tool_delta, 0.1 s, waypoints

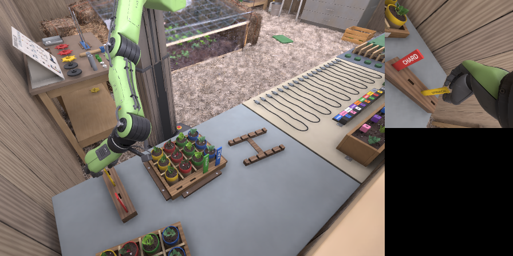R -294 531 366, -30 89 35, -80 -4 -60, 19, tips 15 30 124, 24 64 125, 6 64 125, -10 40 66. Base. Camera 1485, -1 69 72, 100 2 0

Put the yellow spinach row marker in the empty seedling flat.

R505500509500502499494t501505499i500496499m500497499r500500499 B500500500
